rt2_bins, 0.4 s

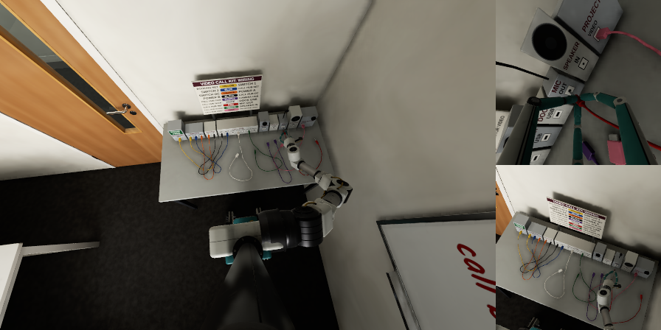R 705 -389 50, 86 -8 -51, -51 5 -86, 10, tips 0 -9 197, 11 5 198, -12 5 198. Base. Camera 32 -18 1202, 36 -4 -93, -13 -99 -1

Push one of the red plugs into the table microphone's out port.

0 134 129 126 128 128 128 255 128 128 128 128 128 128 128 128 128 128 128 128
